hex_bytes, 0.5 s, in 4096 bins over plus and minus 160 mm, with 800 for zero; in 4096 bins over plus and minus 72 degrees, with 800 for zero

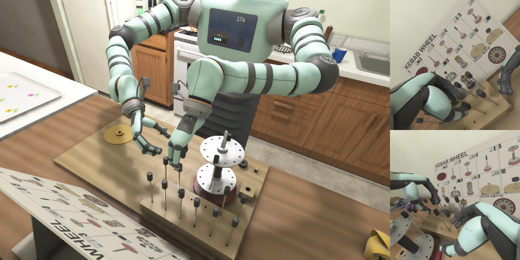R -61 390 425, 87 43 -23, -34 18 -92, 40, tips 13 13 105, 18 66 105, 3 66 105. L -10 366 344, 0 100 0, 40 0 92, 22, tips 12 -23 105, 18 -57 106, 3 -57 105. Base. Camera 541, 5 62 78, 100 -7 0

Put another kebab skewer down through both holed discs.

8008008008008008007FC8008008008008008008008008008017FE8C680A807800E507FF7A480080086880280084D801800800800
